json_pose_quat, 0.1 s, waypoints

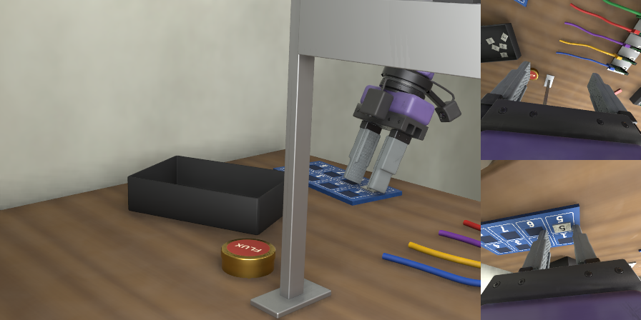R 408 -128 823, 39 -13 -91, 29 96 -1, 38. L 546 18 1072, 0 0 -100, 0 100 0, 94. Camera 1216 342 1093, -73 -63 -26, -66 75 2
{"right": {"position": [0.408, -0.128, 0.823], "rotation": [0.209, 0.142, 0.967, -0.036], "gripper": 0.038}, "left": {"position": [0.546, 0.018, 1.072], "rotation": [0.001, 0.000, 1.000, 0.000], "gripper": 0.094}}

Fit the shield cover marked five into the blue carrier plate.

{"right": {"position": [0.407, -0.128, 0.842], "rotation": [0.209, 0.142, 0.967, -0.037]}, "left": {"position": [0.546, 0.017, 1.072]}}
